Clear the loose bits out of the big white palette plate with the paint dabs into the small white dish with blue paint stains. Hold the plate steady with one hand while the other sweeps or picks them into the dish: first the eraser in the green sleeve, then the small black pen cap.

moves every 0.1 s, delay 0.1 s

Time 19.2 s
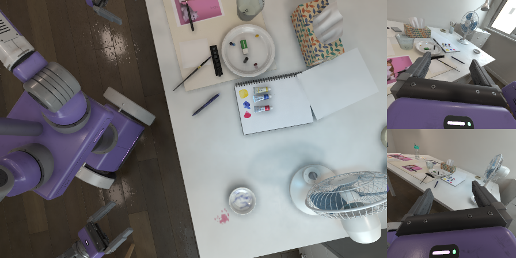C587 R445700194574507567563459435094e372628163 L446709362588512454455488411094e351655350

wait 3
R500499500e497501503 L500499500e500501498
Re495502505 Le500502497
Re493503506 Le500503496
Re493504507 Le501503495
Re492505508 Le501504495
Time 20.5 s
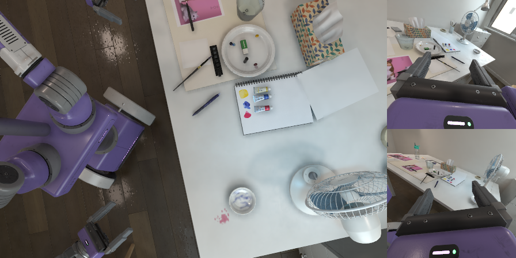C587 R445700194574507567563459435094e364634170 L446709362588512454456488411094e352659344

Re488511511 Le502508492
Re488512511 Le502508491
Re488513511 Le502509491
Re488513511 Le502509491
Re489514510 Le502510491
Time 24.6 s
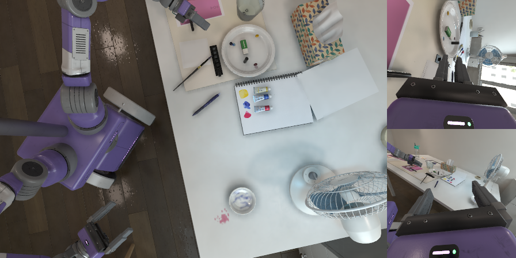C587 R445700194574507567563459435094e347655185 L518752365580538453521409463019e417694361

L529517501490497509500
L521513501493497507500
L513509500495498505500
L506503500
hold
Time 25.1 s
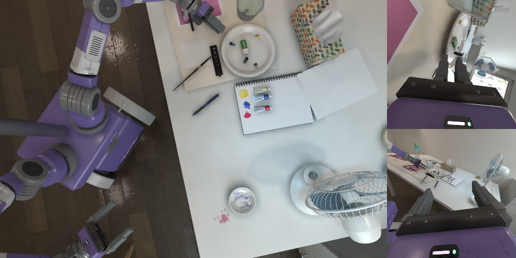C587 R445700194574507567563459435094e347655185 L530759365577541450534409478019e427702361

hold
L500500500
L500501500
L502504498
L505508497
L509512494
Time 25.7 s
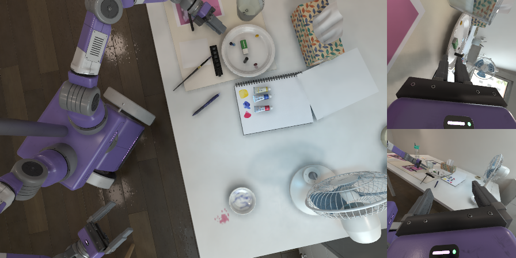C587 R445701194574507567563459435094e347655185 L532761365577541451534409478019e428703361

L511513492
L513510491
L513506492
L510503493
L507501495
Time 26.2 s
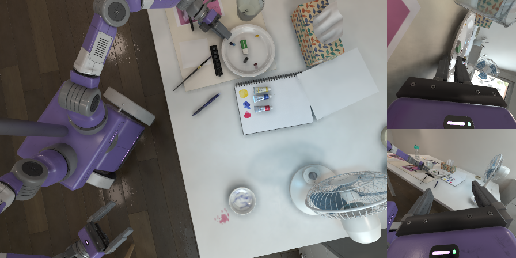C587 R445701194574507567563459435094e347655185 L538765361577541450534409478019e433707360

L504500497
hold
hold
L500501500500500500481
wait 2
L501501499
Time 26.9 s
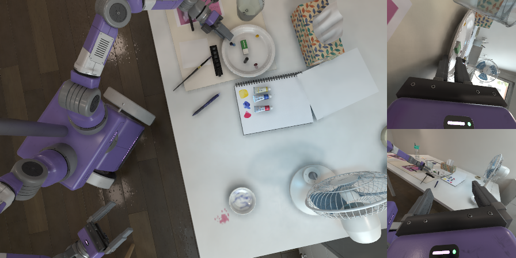C587 R445700194574507567563459435094e347655185 L539765360577541451534409478019e433707360

hold
hold
hold
hold
L500494500
L500488500499500499500
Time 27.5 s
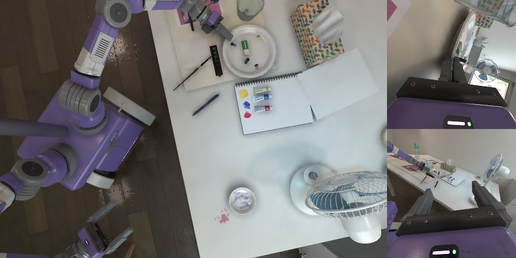C587 R445701194574507567563459435094e347655185 L539765360577541451534409478007e433707360

L500480500498500498500
L500476500498500497500
L501478500
L500485500499500498500
L500492500
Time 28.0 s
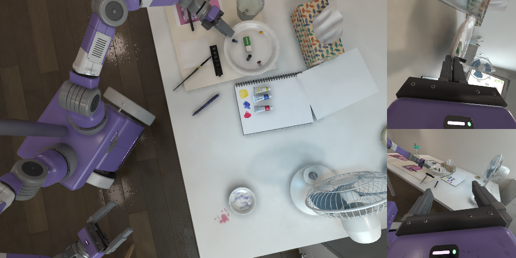C587 R445701194574507567563459435094e347655185 L539754360578537450531407480007e431702359

hold
hold
hold
R505503504500500501460 L499500495500501500500
R511506508499500503460 L497500488500503500500
R519511515498500506460 L494500478500506500500e500492496
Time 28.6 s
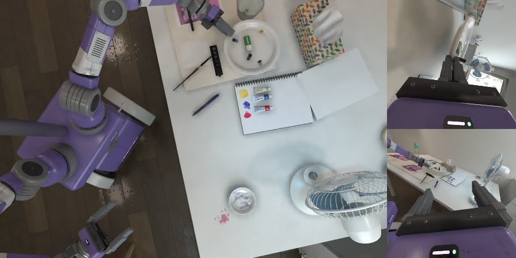C587 R447701195574508567564459435094e349655184 L539754358578536449530407480007e431702359

R526515521498500508500 L491500470500509500500
R533520527498500510460 L488500460500511501500
R537523530497500511500 L485500453500513501500
R539524532496500512500 L483500447500515500500
R540524533496500513500 L483500446500516500500
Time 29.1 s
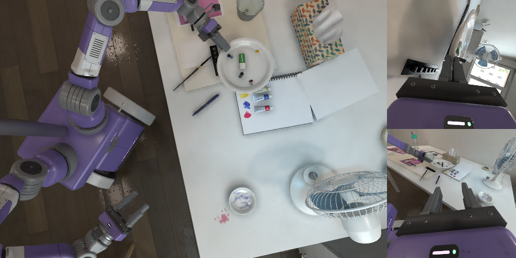C587 R463711209570523567571468437045e362658182 L533754338566537435527407474007e431696357

R540524532496500512500 L483500446500516501500
R539523532497501512500 L483499445500516501500
R539523532497501512500 L482500445500516500500e509491490
R539523532496500512500 L482500447500515500500e510493490
R539524531496500512500 L483500447500515501500
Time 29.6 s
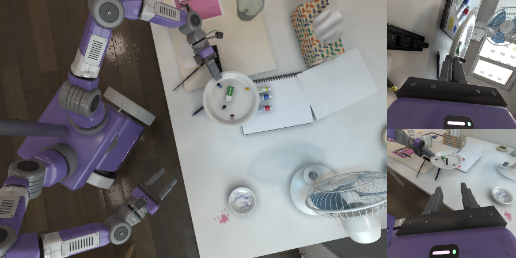C587 R484724226563543565577481439045e385663186 L523754308544538419519407467007e434691352

R539524532496501512500 L482500447500516501500
R539523532497501512500 L482500448500515500500
R539523531497500512500 L483500452500514500500
R535521528497500511500 L486499459500512500500
R529518524497500509500 L489500467500510501500
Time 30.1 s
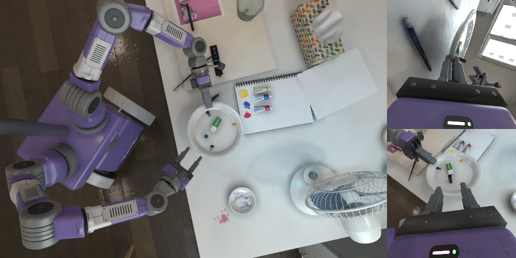C587 R505736244551560562580495440045e408674203 L514754281520539410510408462007e441691347

R520512517498500506500 L492500477500507501500
R513508510498501504500 L495500485500504500500
R506504504 L497499493
R502501502500500500500 L499499498499501500500
hold
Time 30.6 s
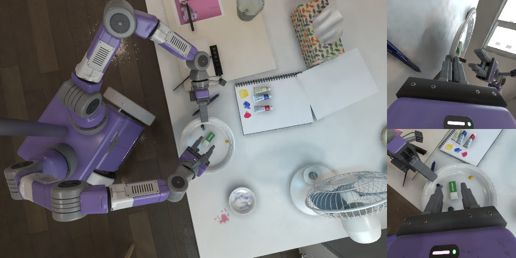C587 R513741251545566560580500440045e415680210 L511754271512539409507408462007e444692345

L500500500500500500500
hold
hold
R502504502500500500494
R504509505
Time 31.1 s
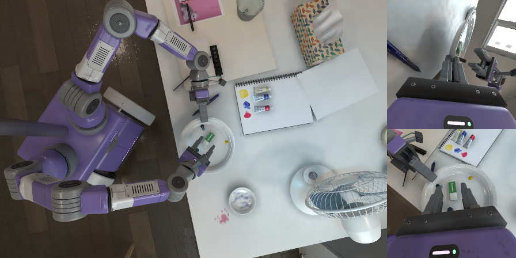C587 R513741250545566560580500440045e416681210 L511754271512539409507408462007e444692345

R506516508501501500500
R507520510502501500500
R507520509
R505517508
R503512505500501500500
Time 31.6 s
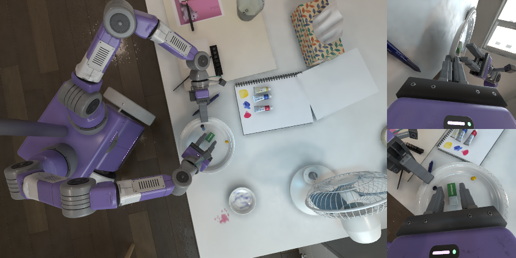C587 R517750255546565561579501439039e420687212 L511754271512539409507408462007e444692345

R502507503
R501503501
hold
R500500500
R500500500500500500462
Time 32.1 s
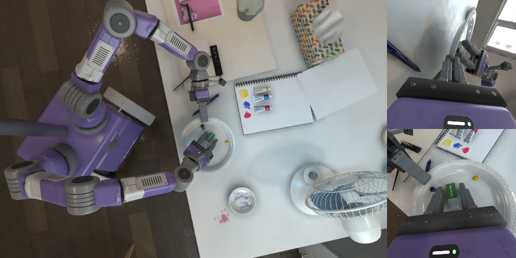C587 R517753256546565561579501439039e421688212 L511754271512539409507408462007e444692345

hold
hold
hold
hold
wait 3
R500496501
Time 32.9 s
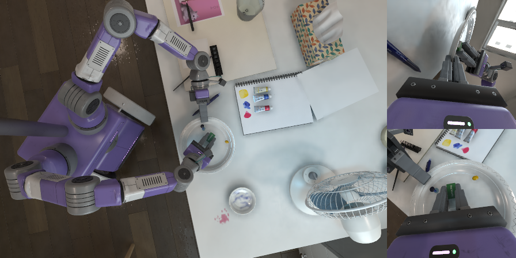C587 R517753256546565561579501439021e421688212 L511754271512539409507408462007e444692345

R500490500
R500482499
R501477498500501500500
R504475493500504500500
R508478487501507499500
